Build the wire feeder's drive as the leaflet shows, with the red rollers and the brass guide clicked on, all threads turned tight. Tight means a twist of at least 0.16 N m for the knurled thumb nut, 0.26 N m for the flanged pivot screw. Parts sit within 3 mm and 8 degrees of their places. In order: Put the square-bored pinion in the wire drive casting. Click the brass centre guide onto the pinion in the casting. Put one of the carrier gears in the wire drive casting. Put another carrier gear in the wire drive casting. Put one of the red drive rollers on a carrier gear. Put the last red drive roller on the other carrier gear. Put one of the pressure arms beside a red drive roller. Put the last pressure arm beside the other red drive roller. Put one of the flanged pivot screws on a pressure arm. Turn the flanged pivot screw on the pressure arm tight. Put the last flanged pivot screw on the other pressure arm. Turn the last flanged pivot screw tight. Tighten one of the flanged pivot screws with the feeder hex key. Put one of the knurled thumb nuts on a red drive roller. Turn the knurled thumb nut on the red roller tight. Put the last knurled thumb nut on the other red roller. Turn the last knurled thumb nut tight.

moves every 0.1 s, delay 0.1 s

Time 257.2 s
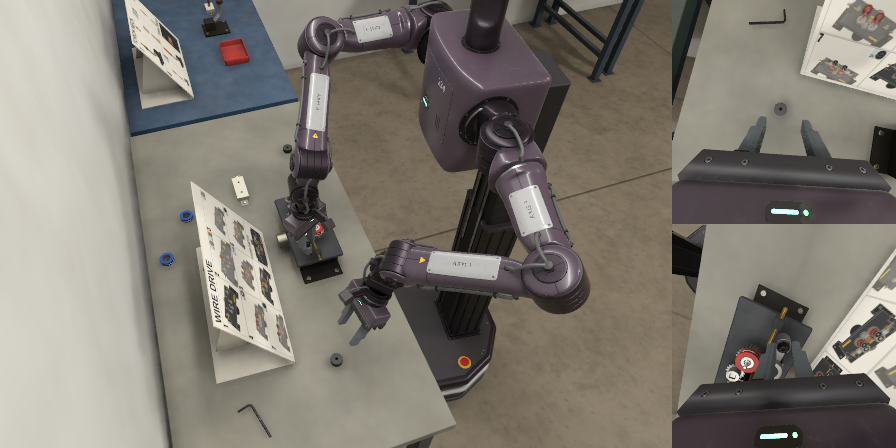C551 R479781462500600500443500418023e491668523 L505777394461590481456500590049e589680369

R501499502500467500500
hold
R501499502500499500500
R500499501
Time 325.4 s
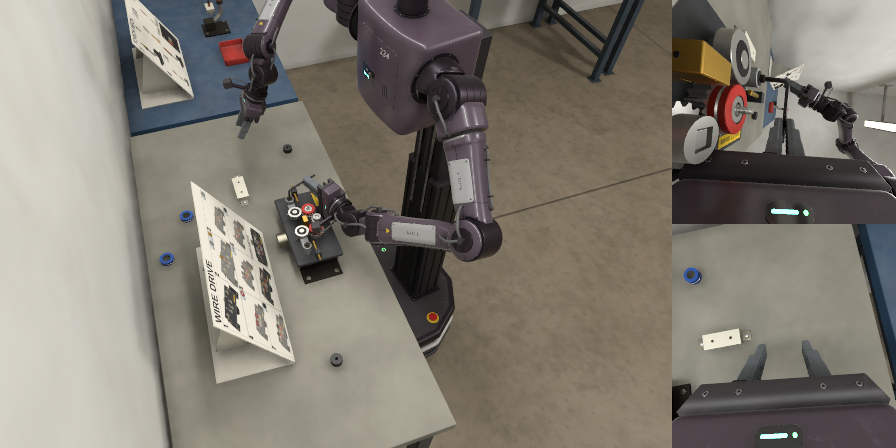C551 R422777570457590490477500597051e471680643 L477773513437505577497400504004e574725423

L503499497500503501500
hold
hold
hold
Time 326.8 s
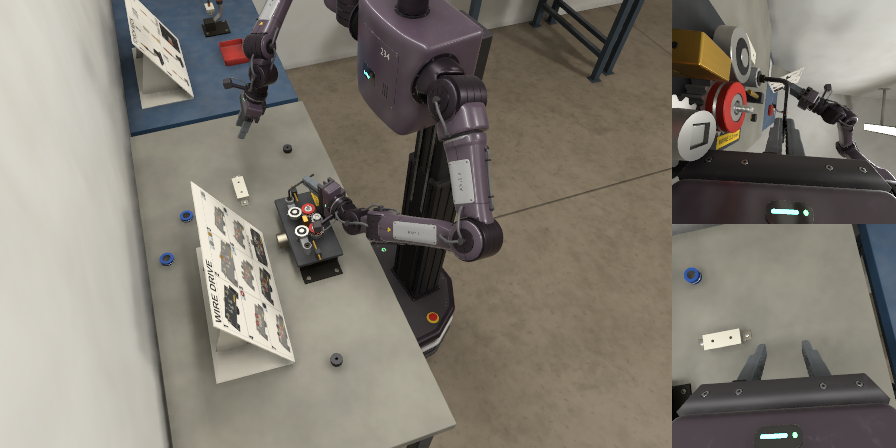C551 R422777570457590490477500597051e471680643 L477773514433505574496400503004e575726424

L501493500
L501492500
hold
hold
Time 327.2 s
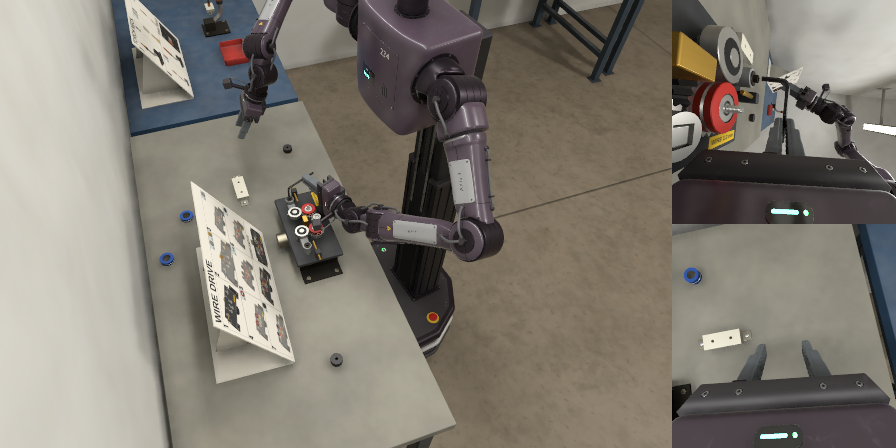C551 R422777570457590490477500597051e471680643 L476771514434505575497400503004e575725424

hold
L498498501500493500500
L494496502500486500500
L491494504499478500500e509515516
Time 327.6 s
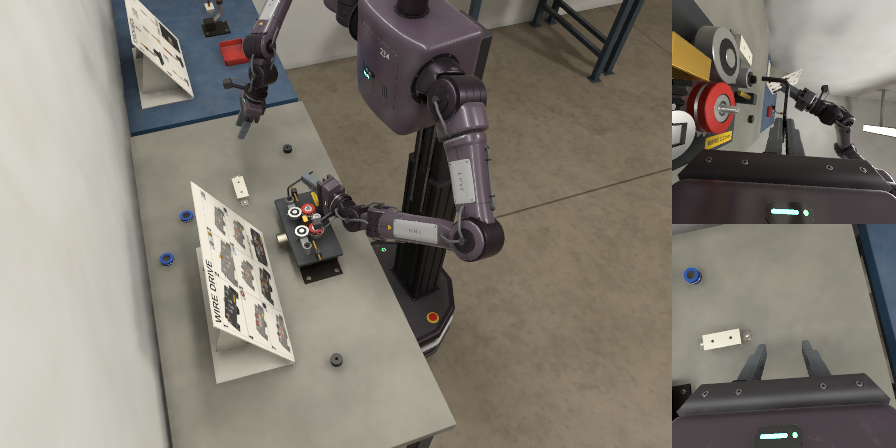C551 R422777570457590490477500597051e471680643 L476771514431505572496400503004e576726424

L488493505499472500500
L486493504500468499500
L485495504500466499500
L484497504500465499500
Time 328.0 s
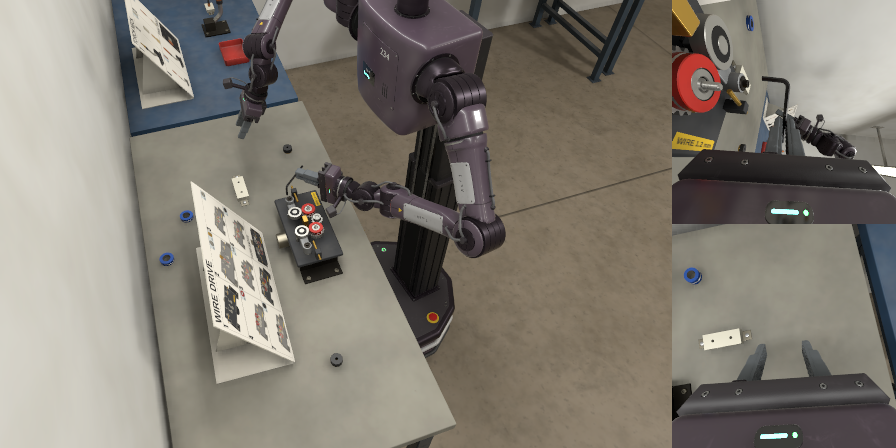C551 R422777570457590490477500597051e471680643 L470768516408506540495400502004e580735436

L484499504500465498500
L487501503500469498500
L491504503500474499500
L495507501500484499500
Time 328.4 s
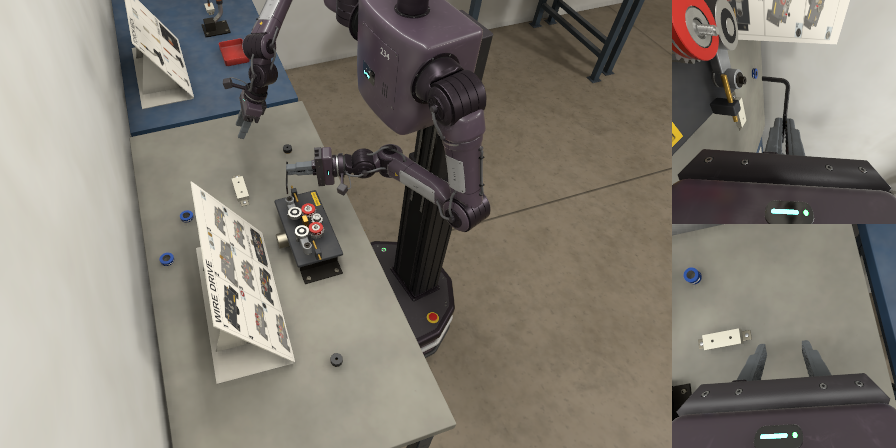C551 R422777570457590490477500597051e470680643 L463768518401508491492400499004e580750469

L499508500500493499500
L501505499
hold
L502500500
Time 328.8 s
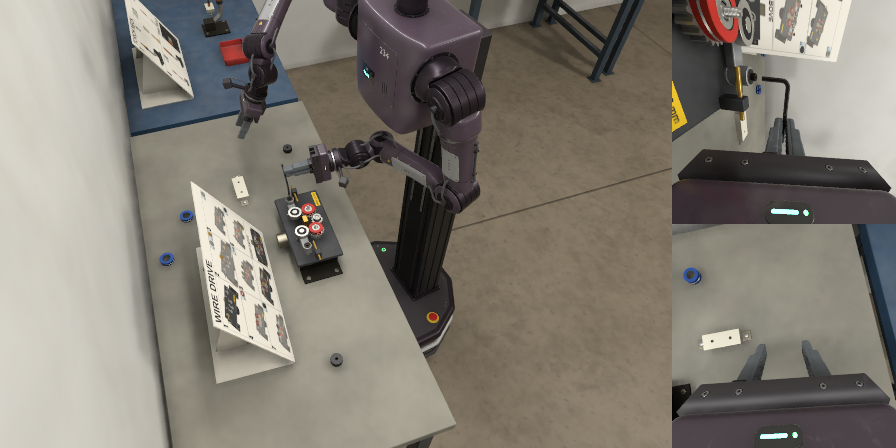C551 R422777570457590490477500597051e470680643 L461771518403509476491400498004e578751481

hold
hold
hold
hold
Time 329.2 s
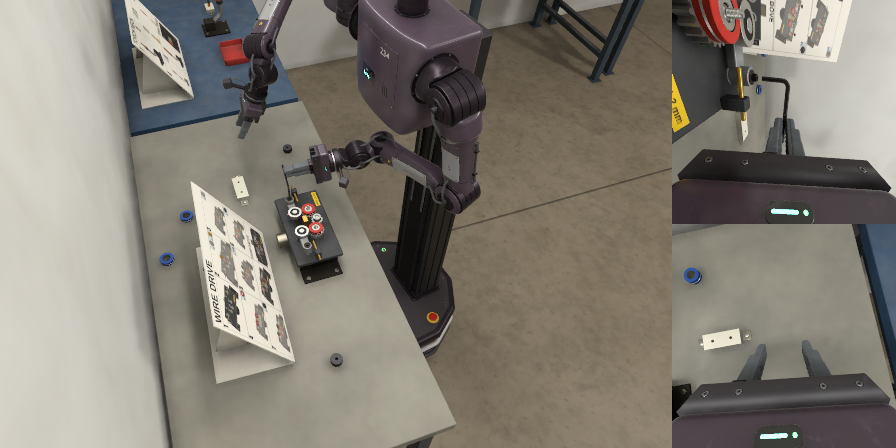C551 R422777570457590490477500597051e470680643 L461771519403509476491400498004e578751481

hold
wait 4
L501501499
L501503499
L501503499
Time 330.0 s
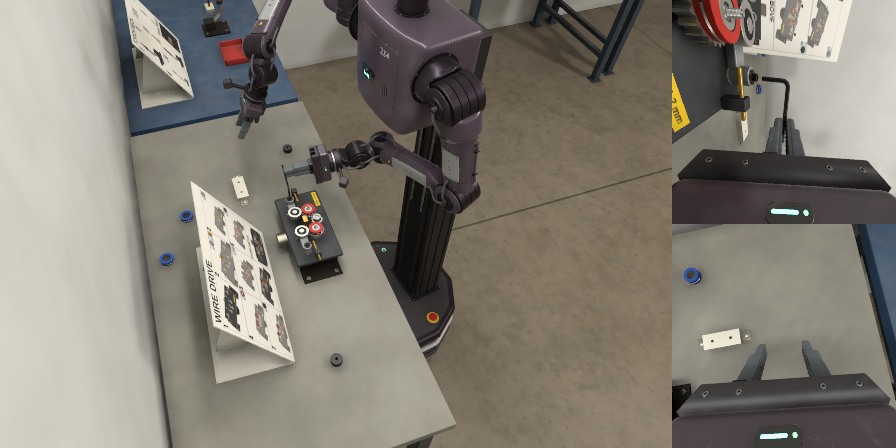C551 R422777570457590490477500597051e470680643 L461771518403509476491400498004e578751481

L501503499
L501503500
L501502500
L501502500501500500500
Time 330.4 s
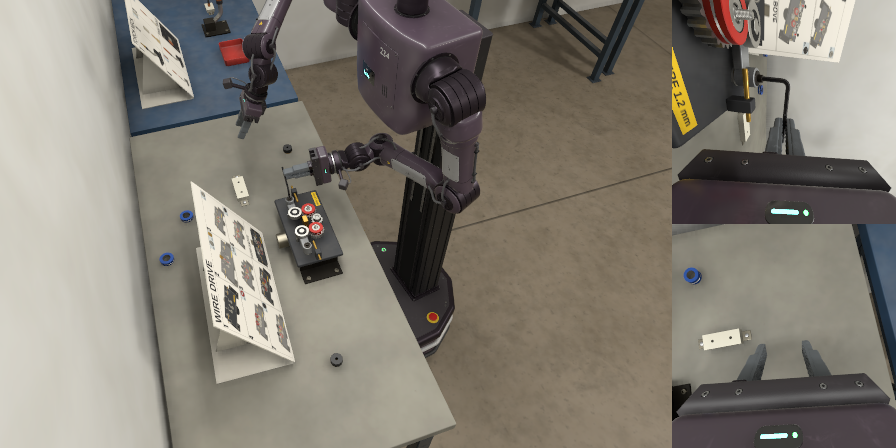C551 R422777570457590490477500597051e470680643 L461773518403509476491400498004e577751482

L501500499
hold
hold
L502499500500502500500
L504499500500504500500
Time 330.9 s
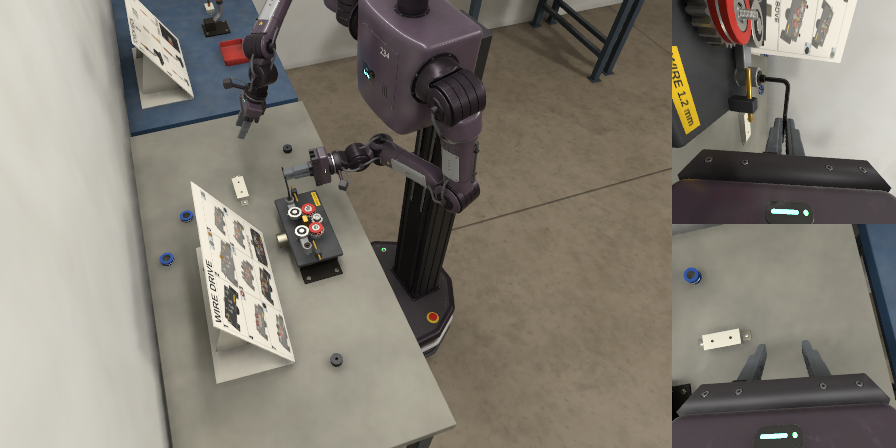C551 R422777570457590490477500597051e470680643 L461773518403509476491400497004e577751482

L505499500500507501500
L506500501500509501500
L506500501500510500500
L507500500500510500500
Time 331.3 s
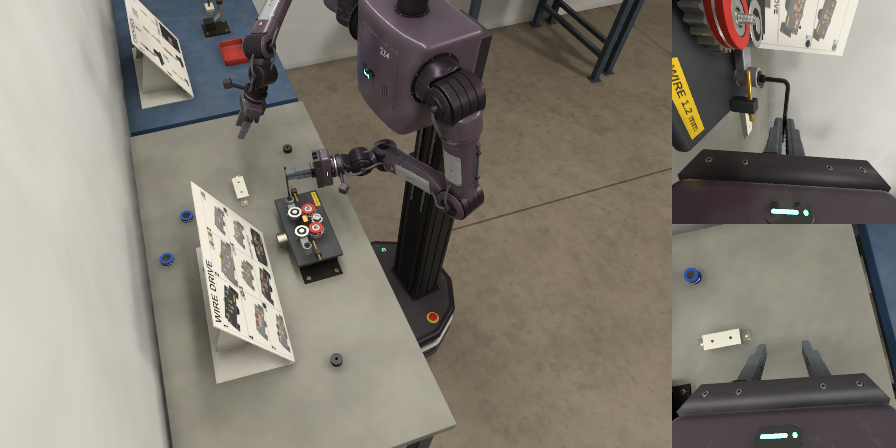C551 R422777570457590490477500597051e470680643 L463773519401509486491400498004e579751474

L508499500500510500500
L508499500500510500500
L508500500500509500500
L508500500500508500500
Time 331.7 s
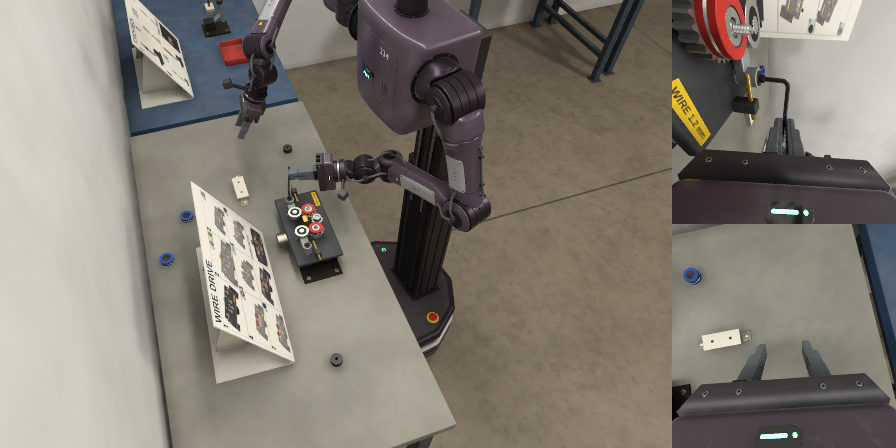C551 R422777570457590490477500597051e470680643 L465773519400509501491400499004e581748463

L508500500500507500500
L507500500500505500500
hold
hold
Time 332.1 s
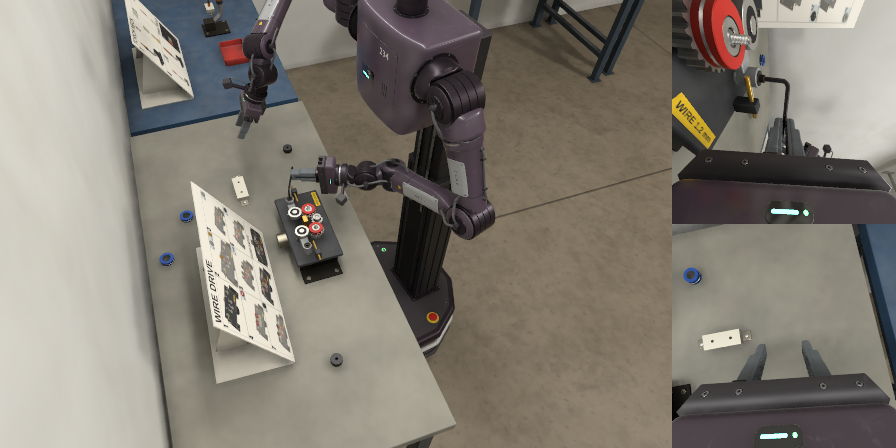C551 R422777570457590490477500597051e470680643 L466773519401509511491400500004e582746456

hold
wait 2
L503500500500498500500
L502500500500496500500
L500500500500494500500
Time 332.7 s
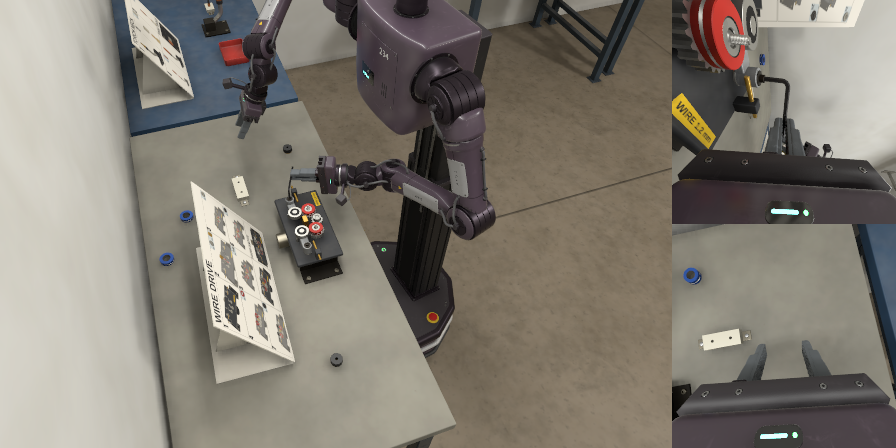C551 R422777570457590490477500597051e470680643 L466773519401509511491400500004e582746456

L499500500500493500500
L498500500500494500500
L498499499500496500500
L499499499
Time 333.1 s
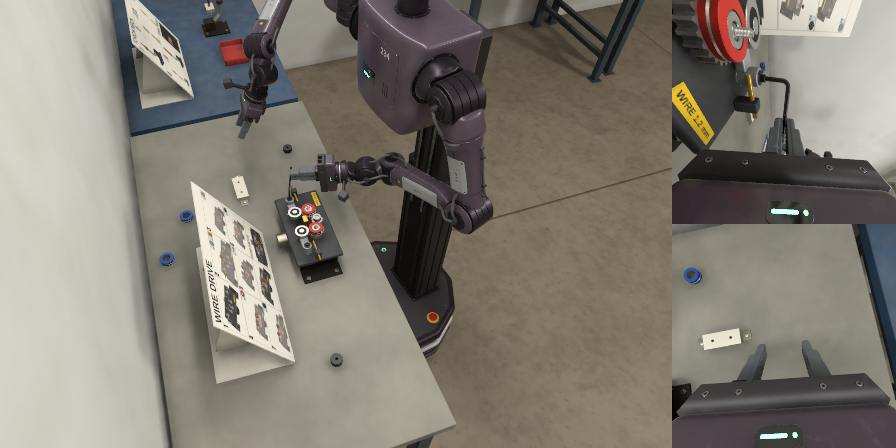C551 R422777570457590490477500597051e470680643 L465774519400509502491400500004e581748463

hold
L500498500e496501497
L501495500
L501492500
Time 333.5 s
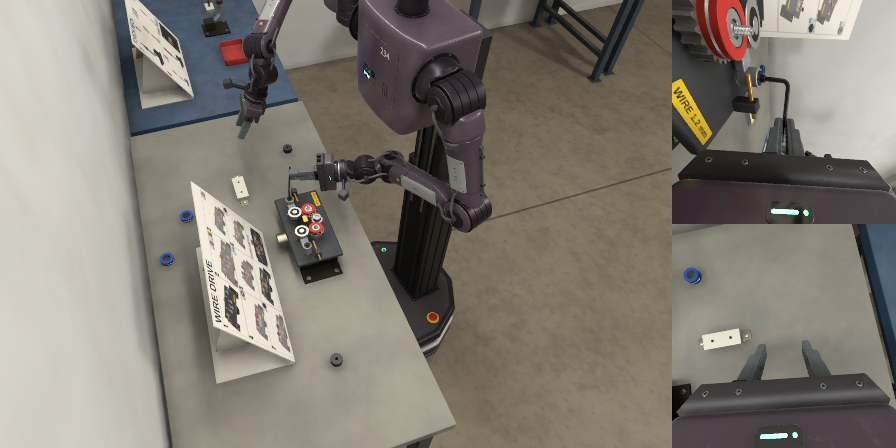C551 R422777570457590490477500597051e470680643 L465773519400510500490400499004e581749464

L501492500
hold
L502498499
hold
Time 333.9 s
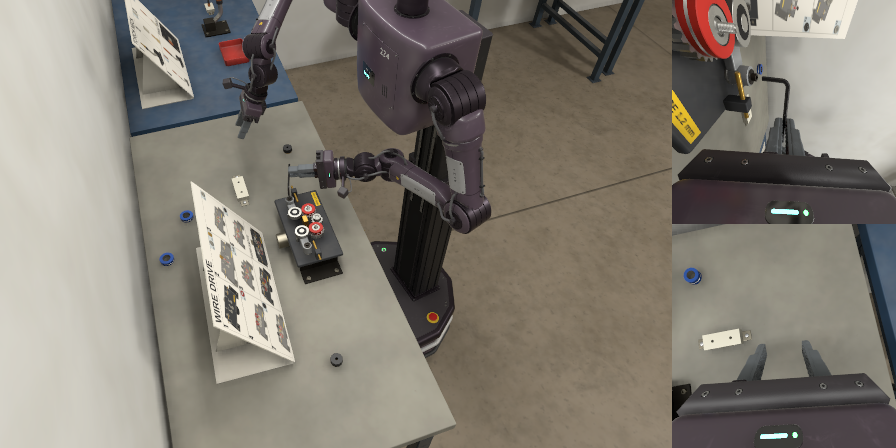C551 R422777570457590490477500597051e470680643 L465771519400509500491400499004e581749463

hold
L501491500
L501482500
L501474499
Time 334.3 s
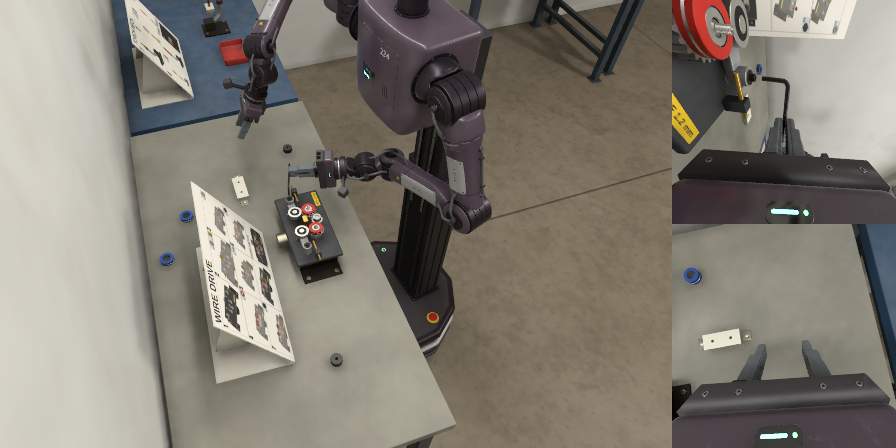C551 R422777570457590490477500597051e470680643 L465769519400509500491400500004e581748463

L502471499
L502475499
L501482500
L501490500
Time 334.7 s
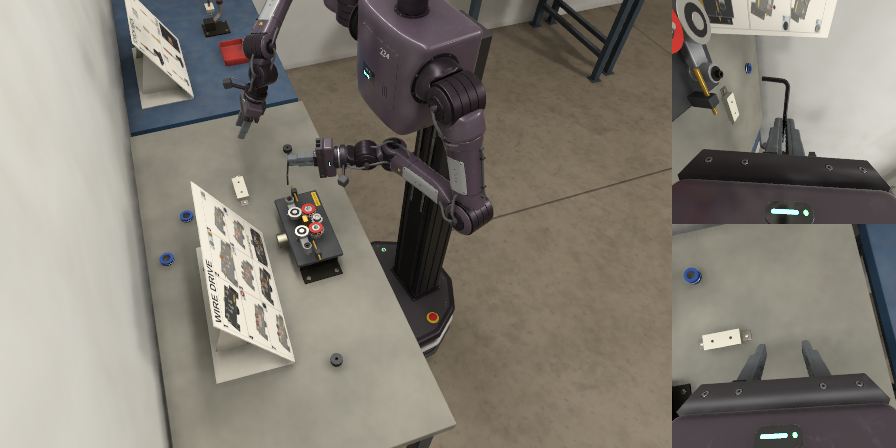C551 R422777570457590490477500597051e470680643 L465758519400510500490400500004e582748461

L501496500
hold
hold
B502503497
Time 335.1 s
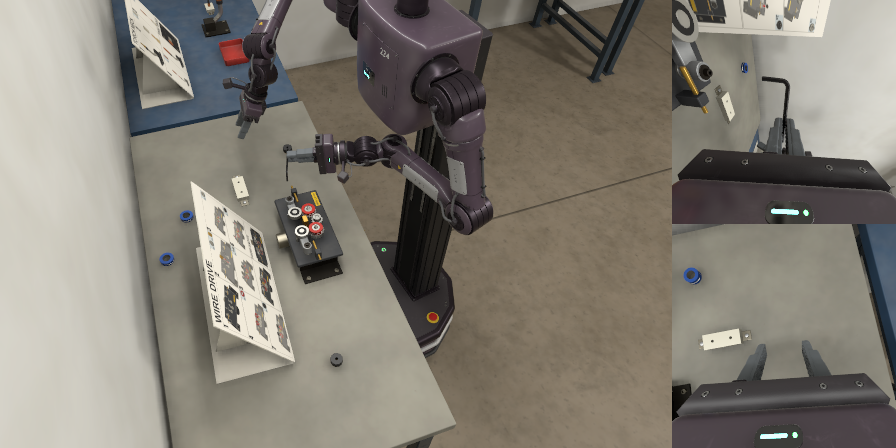C551 R422777570457590490477500597051e470680643 L465756519400509500491400500004e581748461

B508513491
B516527482
B523538474
B527543470
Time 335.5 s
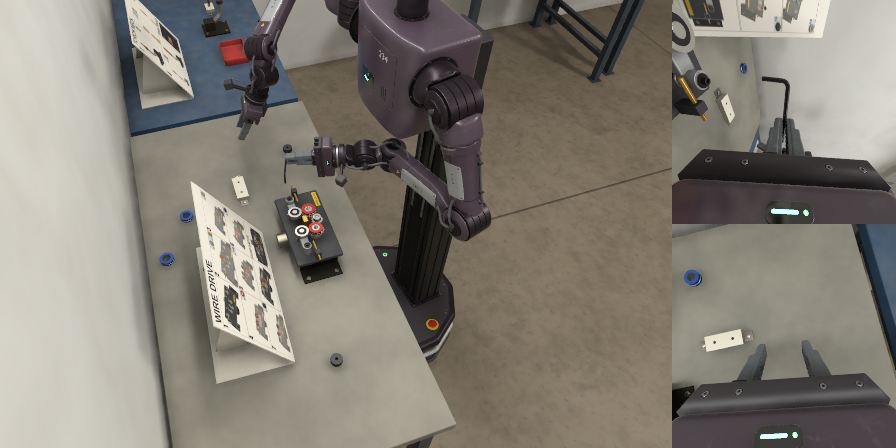C551 R423777567457590491481501598051e473680638 L464756515401509504491400500004e579748454

B527543470
B523538473
B517528480
B509514489
